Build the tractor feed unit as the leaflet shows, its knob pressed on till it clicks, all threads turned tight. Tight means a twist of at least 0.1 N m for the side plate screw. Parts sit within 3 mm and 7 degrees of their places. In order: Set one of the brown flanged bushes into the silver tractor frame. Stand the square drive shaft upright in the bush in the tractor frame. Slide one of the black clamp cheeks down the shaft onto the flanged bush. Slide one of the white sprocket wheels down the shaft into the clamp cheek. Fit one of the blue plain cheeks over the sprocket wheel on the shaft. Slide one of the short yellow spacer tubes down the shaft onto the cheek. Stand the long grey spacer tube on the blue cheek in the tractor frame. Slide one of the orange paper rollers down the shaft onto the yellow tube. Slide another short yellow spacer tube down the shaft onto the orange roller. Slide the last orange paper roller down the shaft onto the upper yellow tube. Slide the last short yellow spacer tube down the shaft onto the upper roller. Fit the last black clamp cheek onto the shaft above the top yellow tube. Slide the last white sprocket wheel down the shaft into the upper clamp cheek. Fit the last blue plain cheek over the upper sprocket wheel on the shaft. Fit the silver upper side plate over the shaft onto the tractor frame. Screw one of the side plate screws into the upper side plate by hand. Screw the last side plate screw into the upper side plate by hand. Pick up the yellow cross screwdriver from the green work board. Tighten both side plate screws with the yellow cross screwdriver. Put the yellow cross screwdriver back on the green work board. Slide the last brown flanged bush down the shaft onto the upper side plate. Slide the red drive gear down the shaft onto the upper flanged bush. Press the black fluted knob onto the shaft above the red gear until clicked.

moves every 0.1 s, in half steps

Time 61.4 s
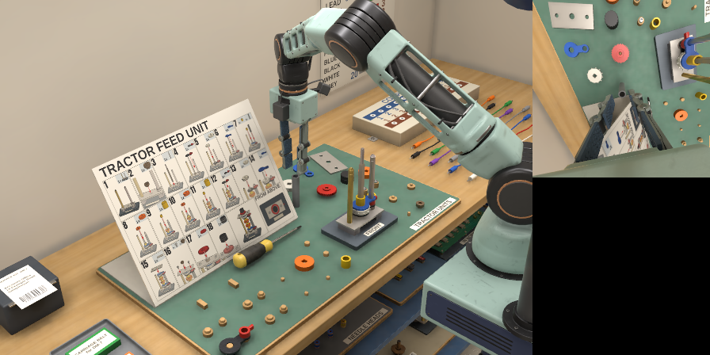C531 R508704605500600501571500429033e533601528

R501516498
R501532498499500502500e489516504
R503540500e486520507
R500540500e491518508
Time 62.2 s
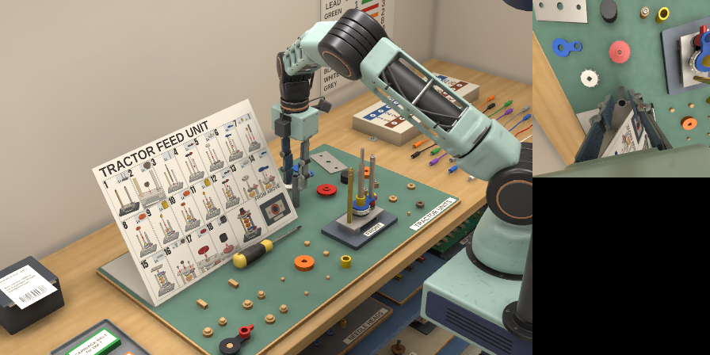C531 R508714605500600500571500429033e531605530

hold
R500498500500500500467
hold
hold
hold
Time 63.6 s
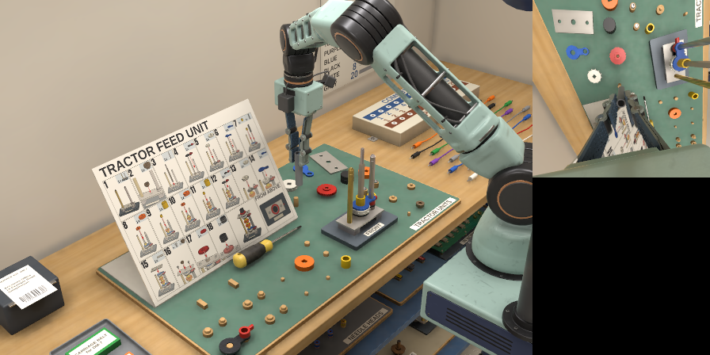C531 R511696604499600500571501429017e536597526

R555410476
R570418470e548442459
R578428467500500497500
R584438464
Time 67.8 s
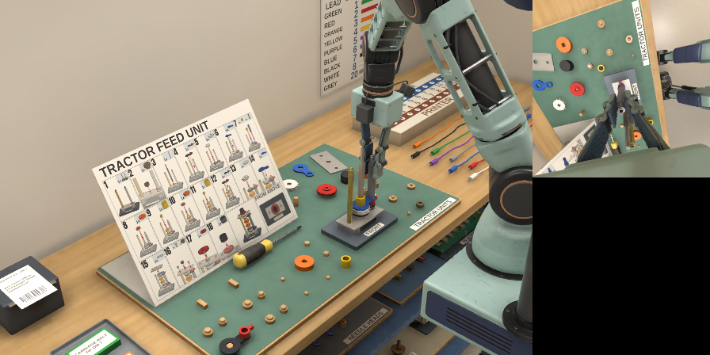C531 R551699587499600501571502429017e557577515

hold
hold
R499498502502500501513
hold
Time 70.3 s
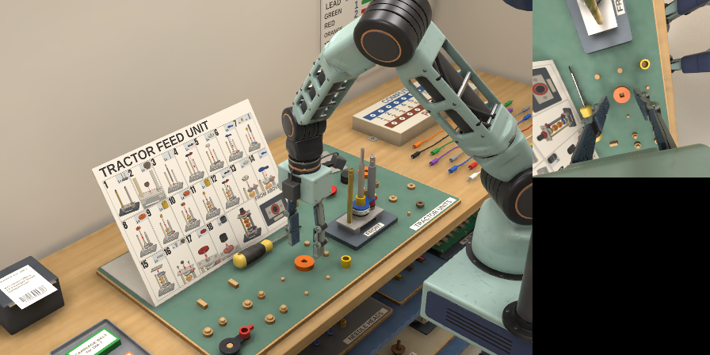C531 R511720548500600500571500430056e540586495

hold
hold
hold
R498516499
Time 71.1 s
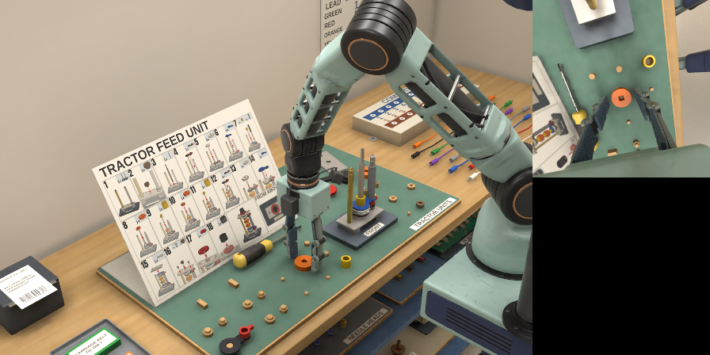C531 R510728547500600500571500430056e536590497

hold
hold
R500500500500502500460
R500500500500502500460e495504493
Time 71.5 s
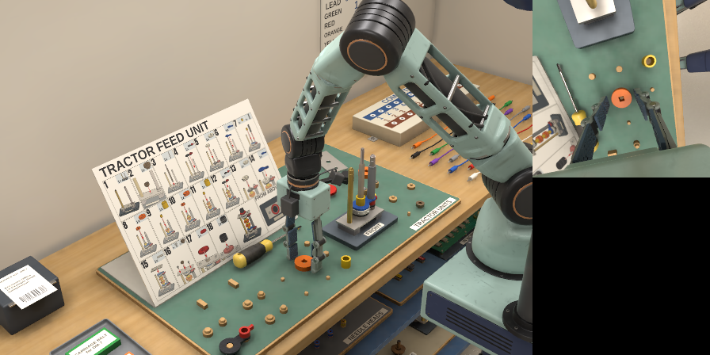C531 R510728547500600500571500429055e536590498

R500500500500500500460
R500500500500498500460
R500500500500500500490
R500500500500500500490
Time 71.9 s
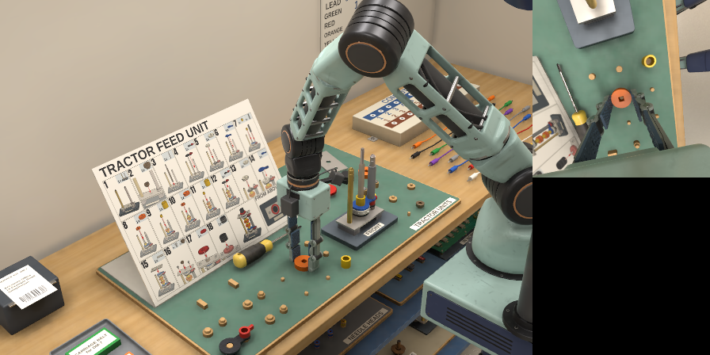C531 R510728547500600500571500429040e535590497

R500500500500500500490
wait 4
R500476500
R500448500
R505420504
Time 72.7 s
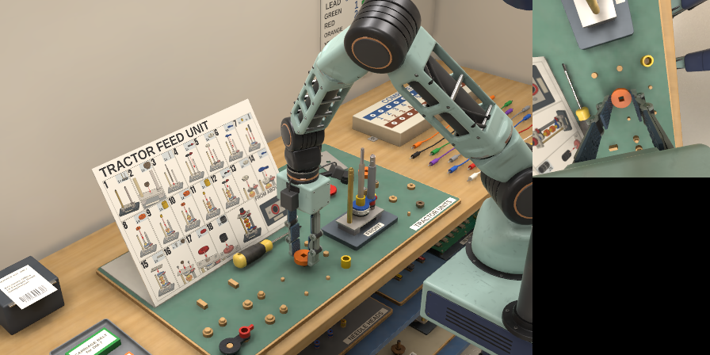C531 R510722547500600500571500429040e539587495

R509404511
R522396521
R535400533
R545408543
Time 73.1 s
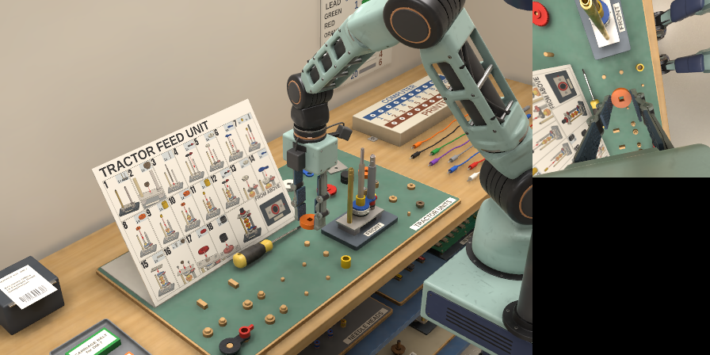C531 R515701551499600500571501429040e553577493

R551416551e555472510
R556422558501500498500
R560426559
R565432563
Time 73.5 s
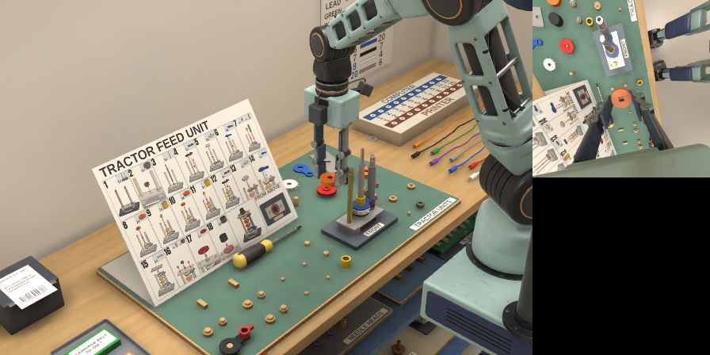C531 R527683563499600500571501429040e566571496

R565442566
R562458563
R558472558
R541494541
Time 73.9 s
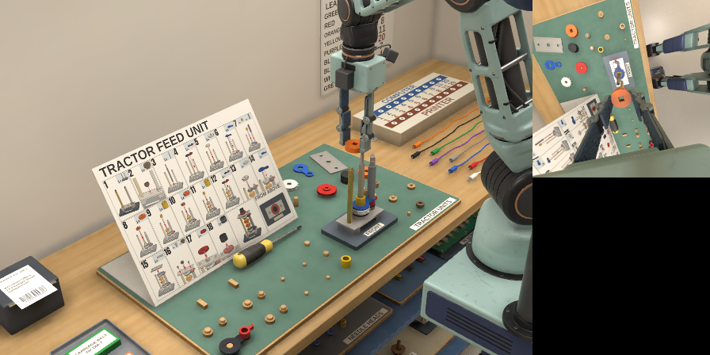C531 R540673577500600500571500429040e571569502

R525512524
R509514511
hold
R500500500502500501500
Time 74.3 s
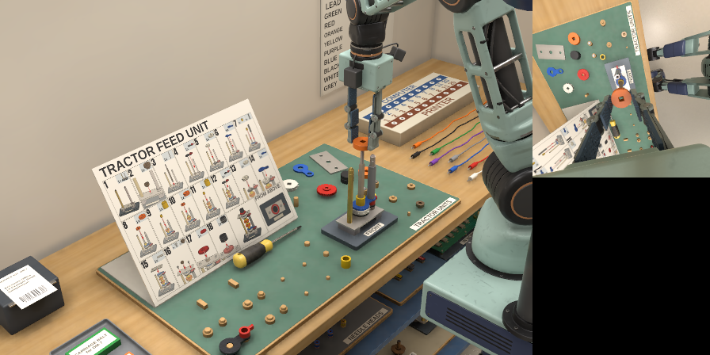C531 R544675580500600500571500429040e569570503

hold
hold
R500520500
R500540500
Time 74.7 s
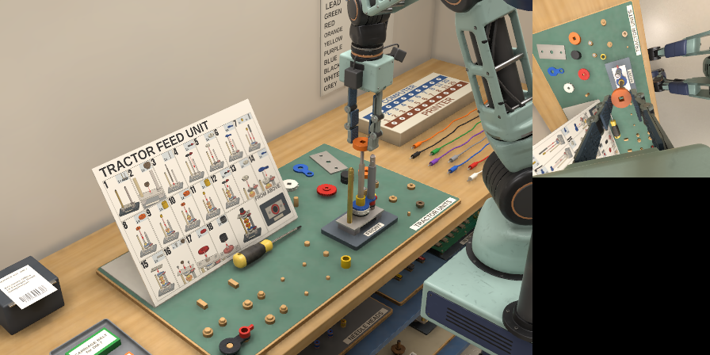C531 R544676580500600501571501429040e569570503

R500550500
R500546500
R500534500
R499522502
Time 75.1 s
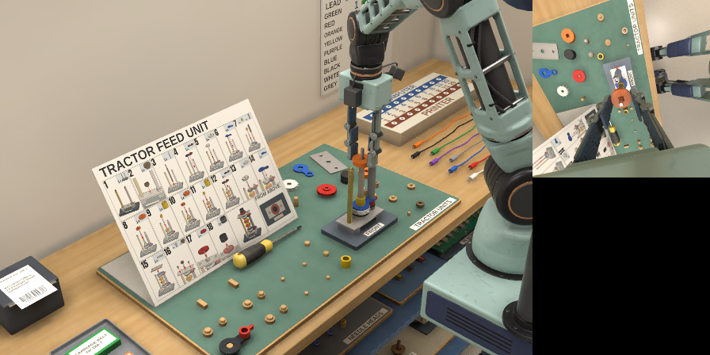C531 R544686580500600501571501429040e563573506

R500512500
hold
hold
hold
R500528500e476510506
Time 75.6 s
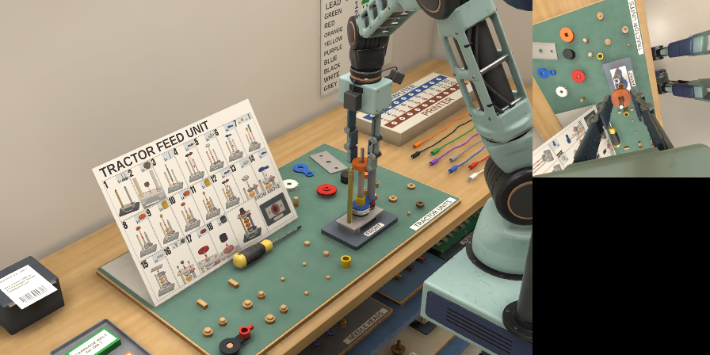C531 R544687580500600501571501429040e563573506

R500558500
R499576502498500499500
R500578500
R500560500
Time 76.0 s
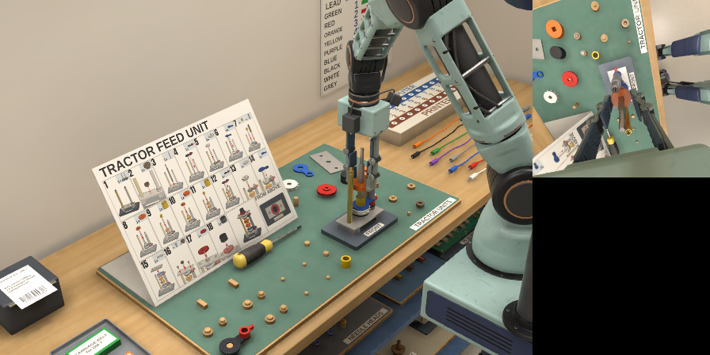C531 R544702580500600500571499429040e553579512

R500534500
R501516498
hold
hold
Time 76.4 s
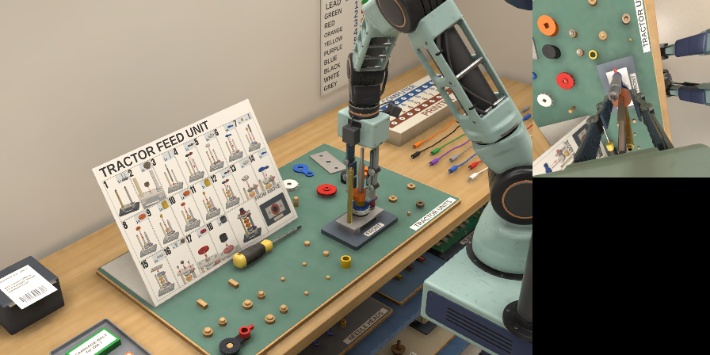C531 R544707580500600500571500429040e551580514

R500502500500500500513
hold
hold
hold
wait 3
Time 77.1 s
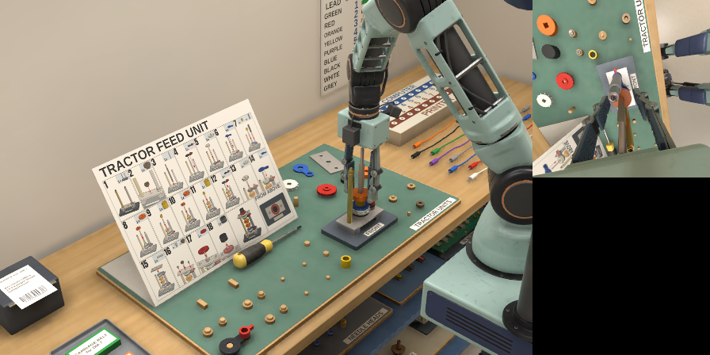C531 R544707580500600500571500429054e551580514

hold
hold
hold
R500472500
R500442500500500500481
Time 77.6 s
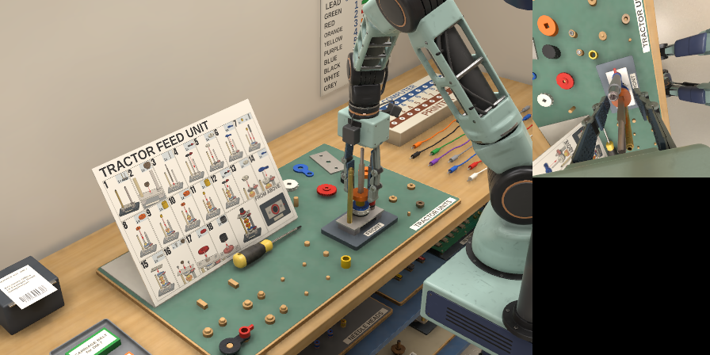C531 R544705580500600500571500429053e552579513

R500416500
R500406500
R497422497
R491454489e521490478
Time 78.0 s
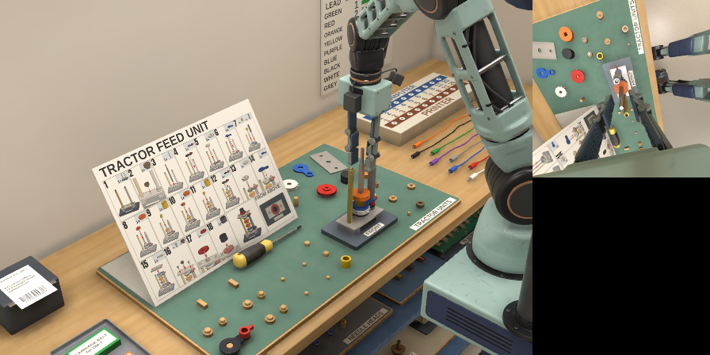C531 R544687580499600500571501429034e563573506

R471490470e504498477
R455518448e494500474
R448544432
R452562424
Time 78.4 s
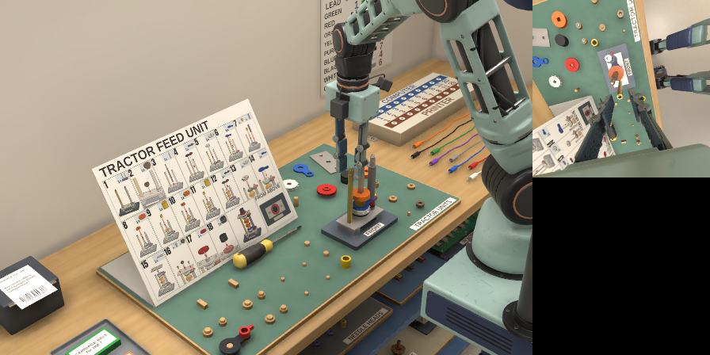C531 R535690570500600500571500429034e562573501

R461576422
R473584421
R491590427
R506590434
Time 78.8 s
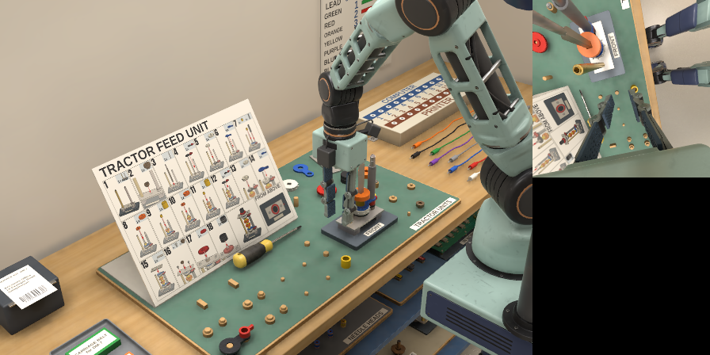C531 R529708553500600500571500429034e555576496

R516572453
R516550469
R510524485
hold
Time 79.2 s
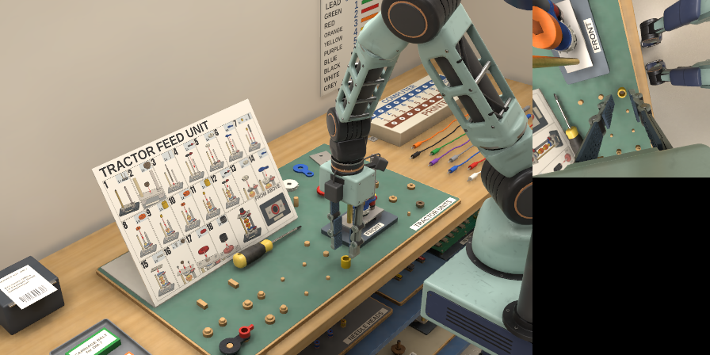C531 R532719546500600500571500429034e551578498

hold
hold
R500518500
R500534500
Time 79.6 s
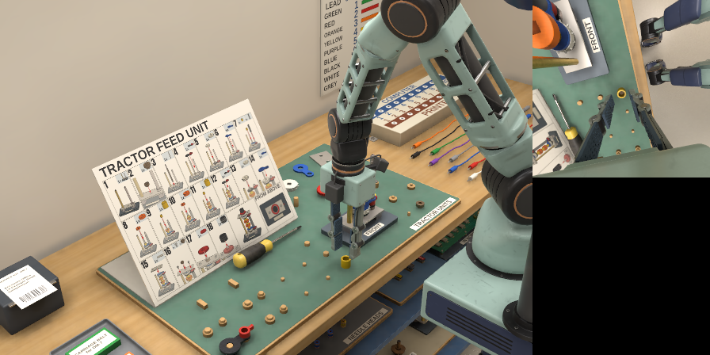C531 R532721546500600500571500429034e550579499

R500534500
R500522500
R500510500
hold
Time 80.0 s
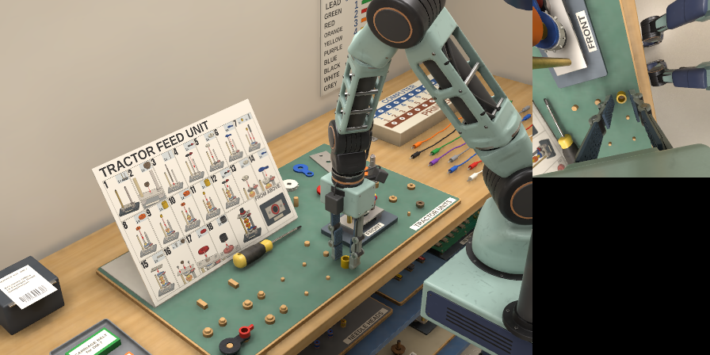C531 R532726546500600500571500429034e546582502

hold
R500500500500500500465
hold
hold
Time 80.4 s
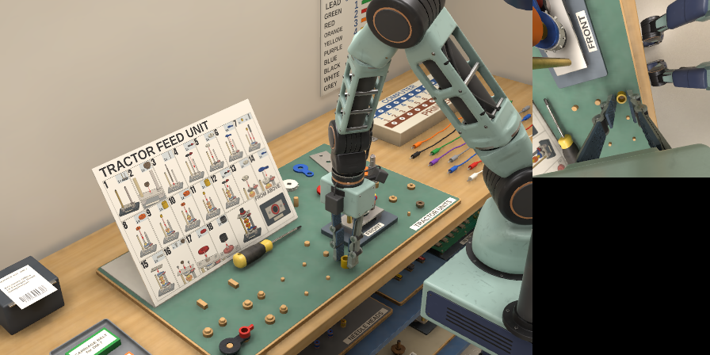C531 R532726546500600500571500429021e546582502

hold
hold
hold
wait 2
R500472500
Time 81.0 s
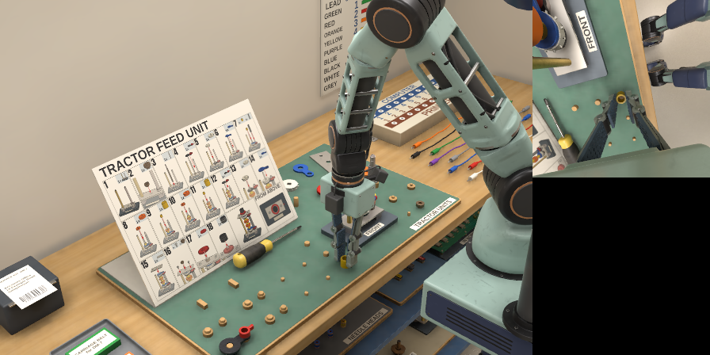C531 R532726546500600500571500429020e546582502

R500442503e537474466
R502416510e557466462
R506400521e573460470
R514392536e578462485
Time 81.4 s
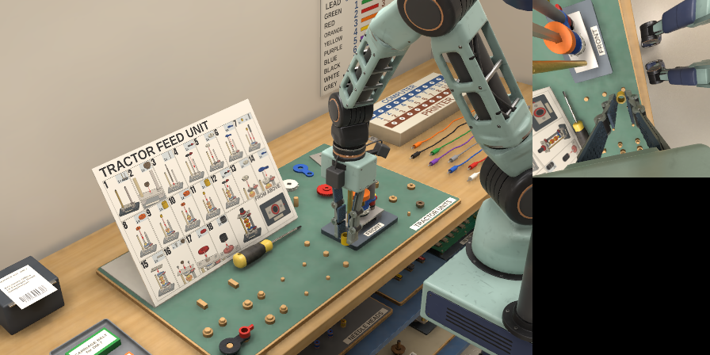C531 R532709548499600500571501429020e559574495

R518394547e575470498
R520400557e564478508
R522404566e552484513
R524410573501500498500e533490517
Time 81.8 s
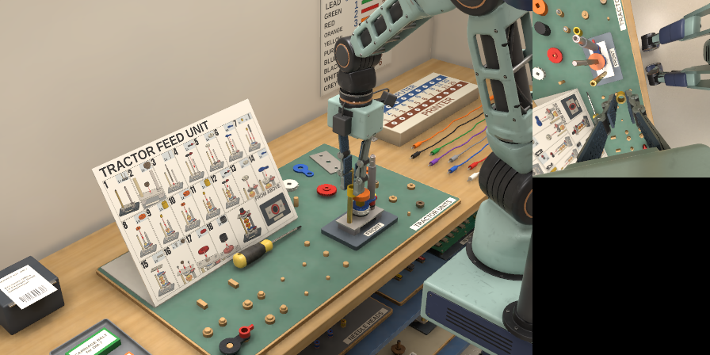C531 R537687560499600500571501429021e574568496

R526418577e513496516
R527434576e490502518
R525452572e474508518
R519480555e466510515
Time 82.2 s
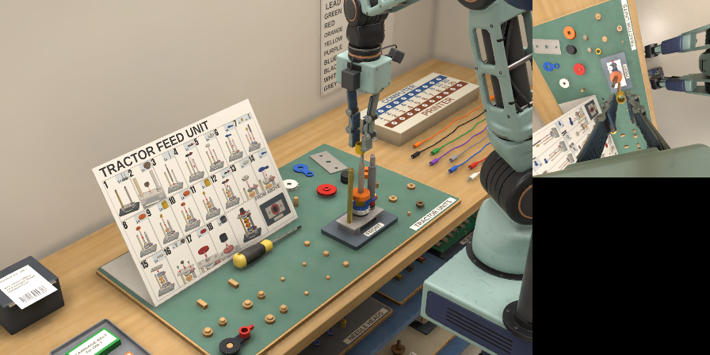C531 R542672576499600500571501429020e573569500

R511506533
R504512514
hold
R500500500
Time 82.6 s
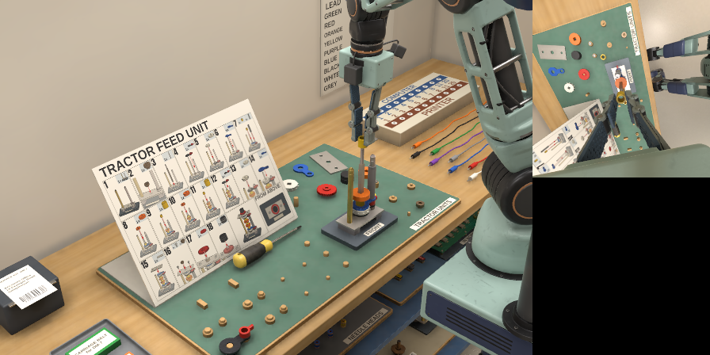C531 R544673580500600500571500429020e569570502

hold
R500502500
R500514500
R500528500
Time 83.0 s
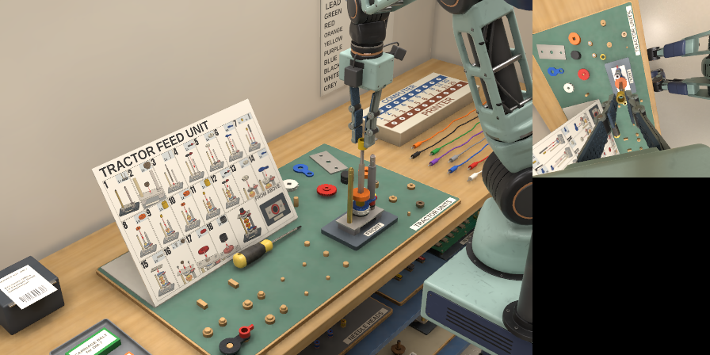C531 R544675580500600500571500429020e568570503

R500542500
R500548500
R499542502
R500536500
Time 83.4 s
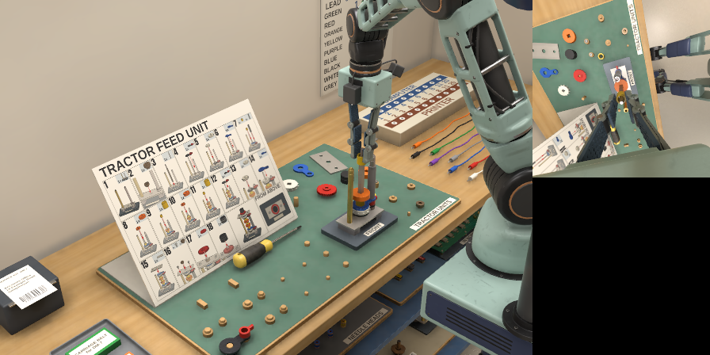C531 R544685580500600500571500429020e563573505

R500544500
R500560500
R500566500
R499560502
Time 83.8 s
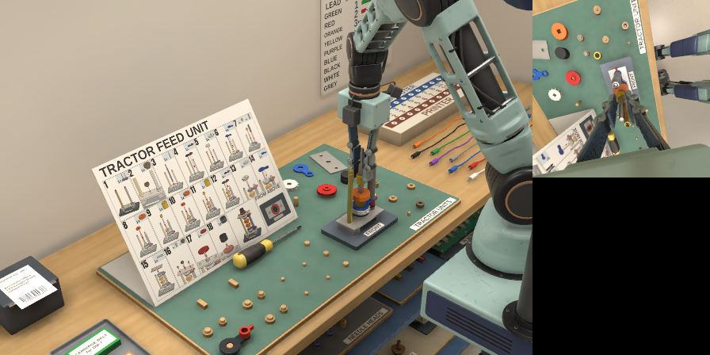C531 R544697580500600500571500429020e556576509

R500544500
R500526500
hold
R500502500
hold
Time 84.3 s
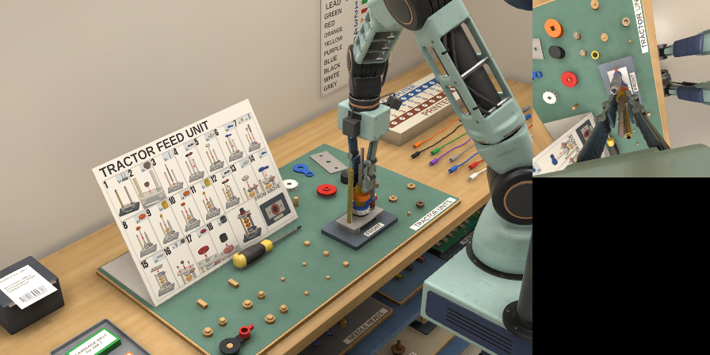C531 R544702580500600501571500429020e553578511

hold
R500502500500500500513
hold
hold
hold
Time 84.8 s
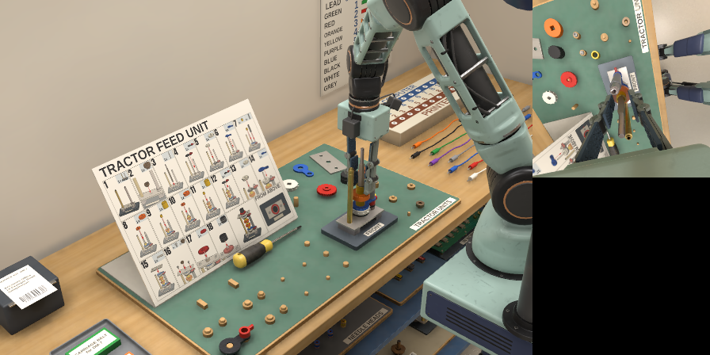C531 R544703580500600501571500429033e553578511

hold
hold
R500470500
R499438502500500500523e526482475
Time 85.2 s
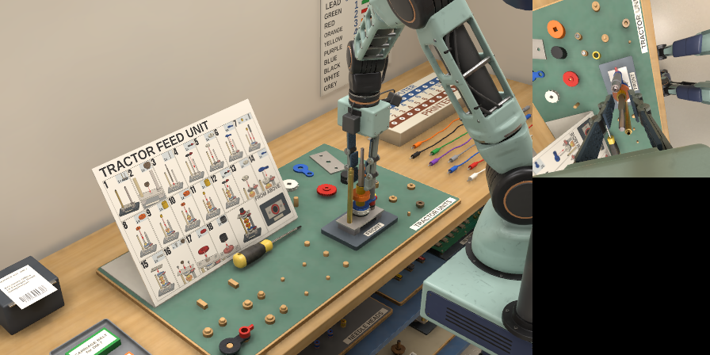C531 R543698580500600501571501429033e555577510

R500412500e540476468
R502404504e546474474
R504418520e529484491
R506448539
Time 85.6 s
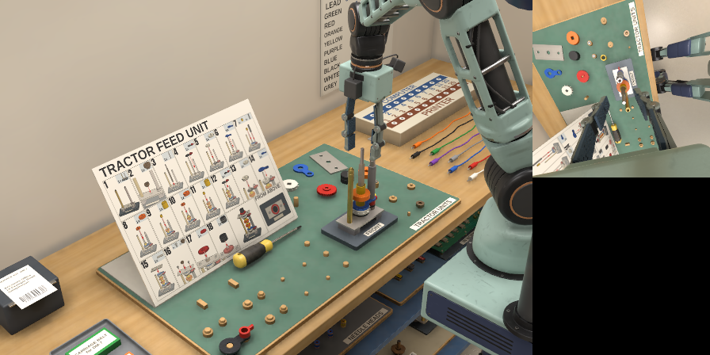C531 R544680583499600501571501429056e563572505

R510486569498498499500
R516518592
R519544603
R518558602
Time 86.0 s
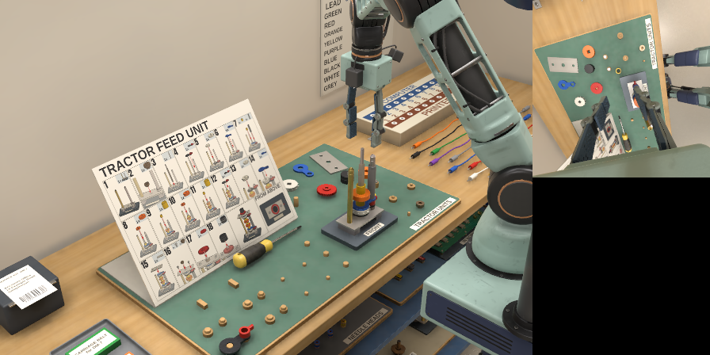C531 R548685603501600499571499430056e553580519

R516568598502498501500
R518576599
R519580595
R517582588
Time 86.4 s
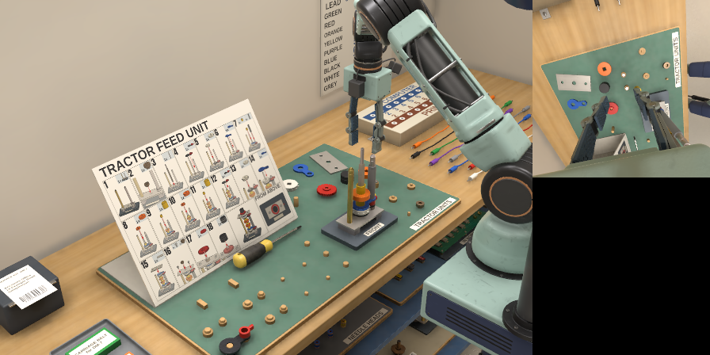C531 R552701623501600499572499431056e548595541

R514586583e495580583
R512588579e500582577
R507576556502498501500e503564555
R504558532e503542534
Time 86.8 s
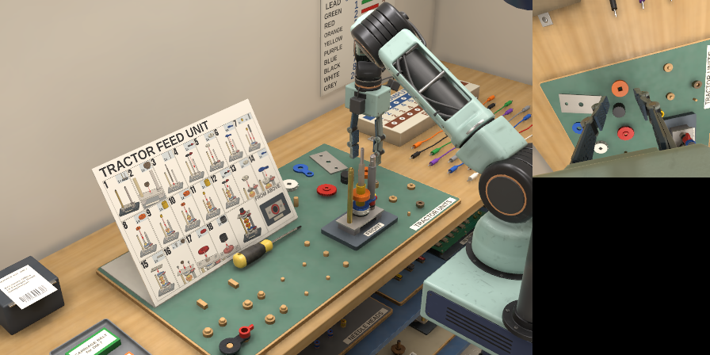C531 R554719638500600498573499431056e548612558

R501530514504500501500
hold
hold
hold
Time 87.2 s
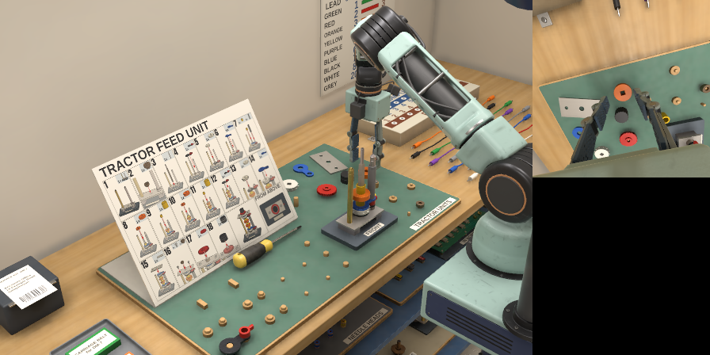C531 R554721639500600500572500431056e548614559

R503518500
R505534497
R505534497
R503522500
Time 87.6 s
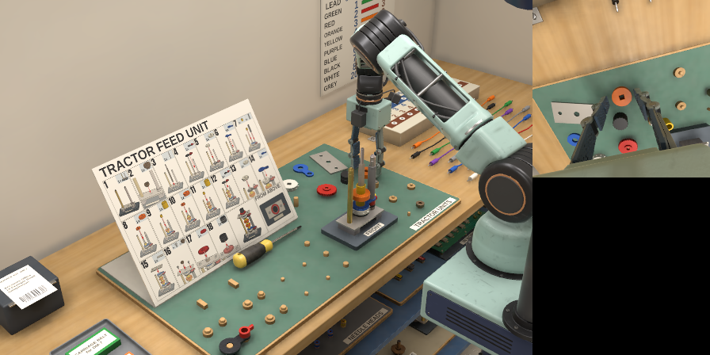C531 R555727638500600500573500431056e548616560

R500510500
R500504500
hold
R500500500500500500460
R499500502500500500460
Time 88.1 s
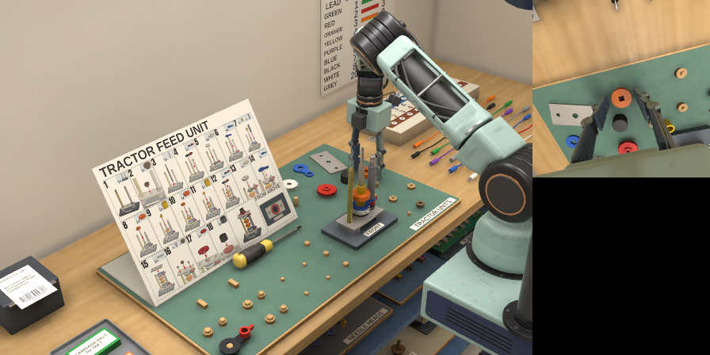C531 R555728638500600500573500431055e548617561

R500500500500500500460
R500500500500500500460
R500500500500500500490
R500500500500500500490
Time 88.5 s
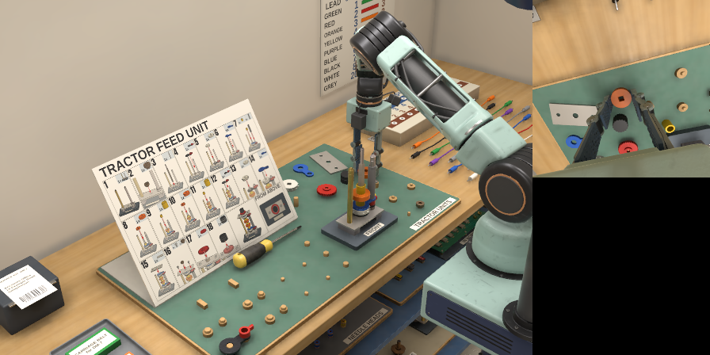C531 R555728638500600500573500431040e548617561

R500500500500500500490
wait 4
R500472500
R500442494
R497414479
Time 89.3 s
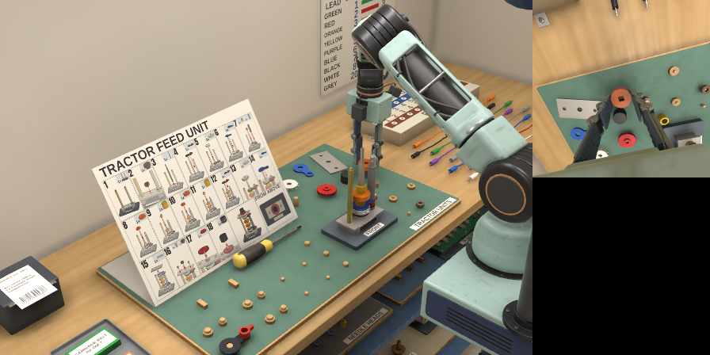C531 R555720637500600500572500431040e548613559

R491402461
R488400443e495430432
R487406429e495430422
R485416422498502499500e502432418
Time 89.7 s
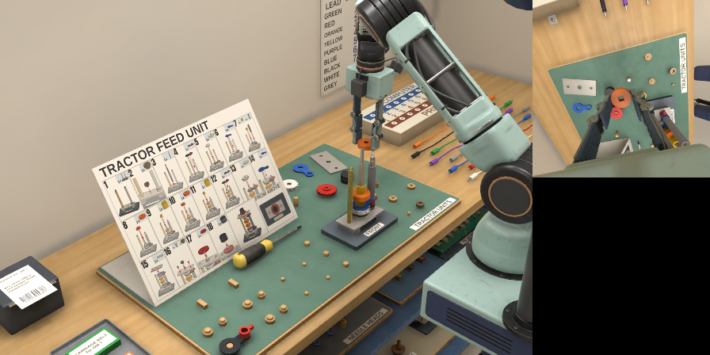C531 R552698624499600501572501431040e548597544

R485422416e509434413
R483426409
R481430405
R481434402498502499500
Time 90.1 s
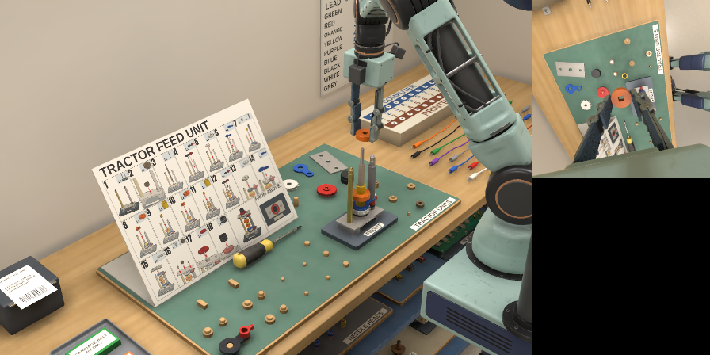C531 R548683604499600502572502430040e552582524

R482442401
R481450399
R483464406
R488490431e541478456
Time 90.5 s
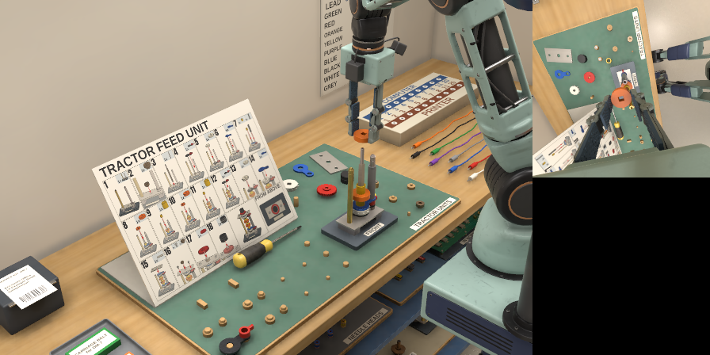C531 R544673584499600502571502430040e566571506

R491508455
R494510479
hold
hold
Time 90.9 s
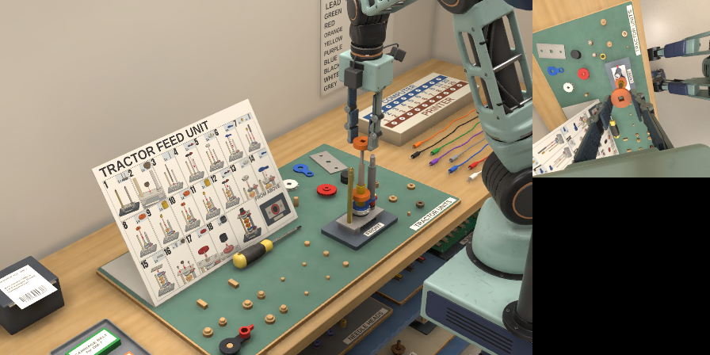C531 R544675580500600501571501430040e569570502

hold
R500522500
R500542500
R500548500500502503500
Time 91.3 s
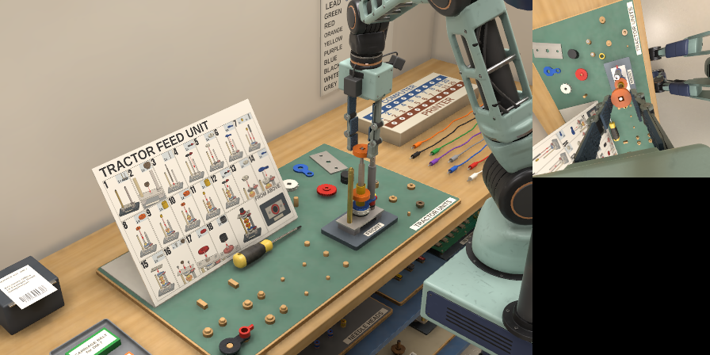C531 R543681580499600500571501430040e566571503

R500546500
R502536501
R499522502
R498510499
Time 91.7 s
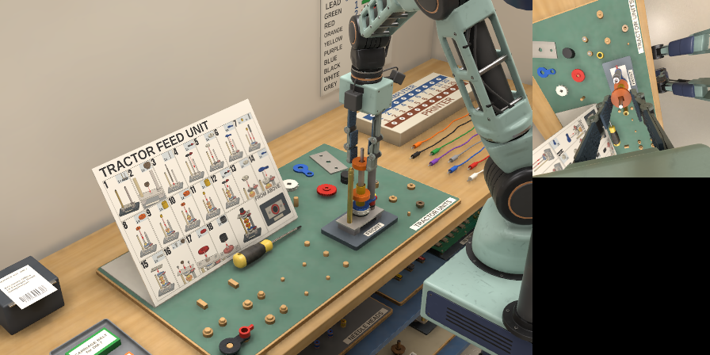C531 R544688580498600500571501429040e562573506

R500502500
hold
hold
R500518500
R500538500498500499500
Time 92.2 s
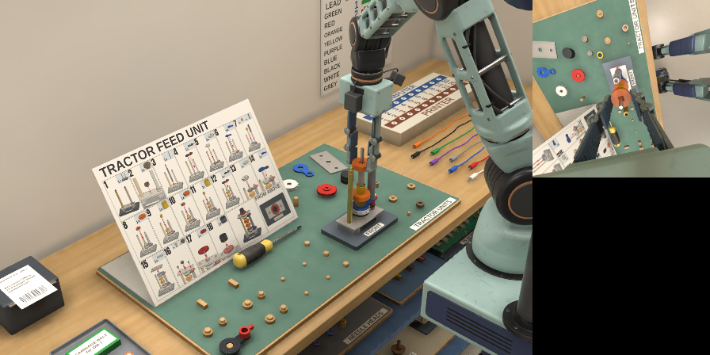C531 R544689580498600501571502429040e561573506

R500546500
R500546500
R500534500
R499520502
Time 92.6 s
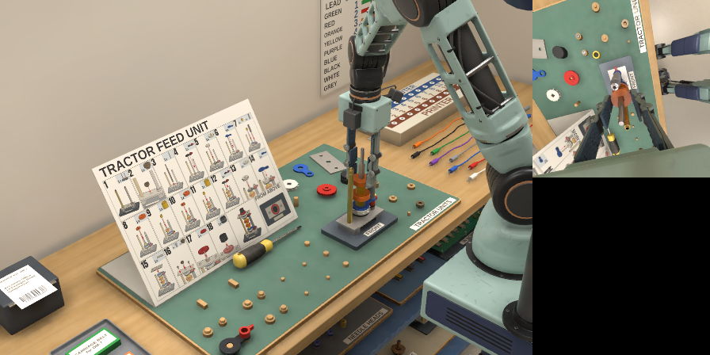C531 R544698580499600500571500429040e556577510

R500508500
hold
R500502500
hold
